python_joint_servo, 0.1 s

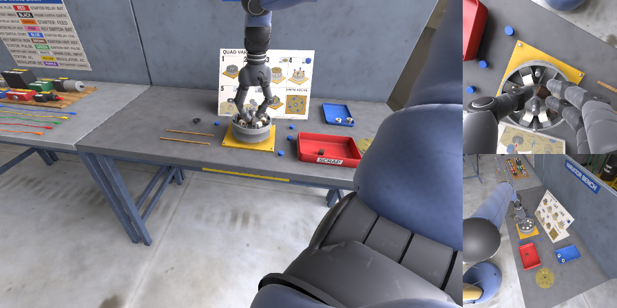R joints -7 126 5 117 -69 30 68, 560 -585 124, -1 -1 -100, 53 85 -1, 20, tips 0 -22 177, 15 20 178, -15 21 178. Torso joints 537. Base. Head -43 39. Camera 115 -66 484, 57 -53 -63, -68 -73 0
arm.servo_j([-0.127, 2.205, 0.083, 2.037, -1.208, 0.515, 1.185])
arm.gripper.move(0.020)
arm.move_thumb(0.000, -0.022, 0.177)
arm.move_index(0.015, 0.020, 0.178)
arm.move_middle(-0.015, 0.021, 0.178)
torso.move(0.537)
base.move(0.000, 0.000, 0.000)
head.move(-0.748, 0.678)

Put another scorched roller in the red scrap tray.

arm.servo_j([-0.107, 2.180, 0.078, 2.042, -1.193, 0.498, 1.182])
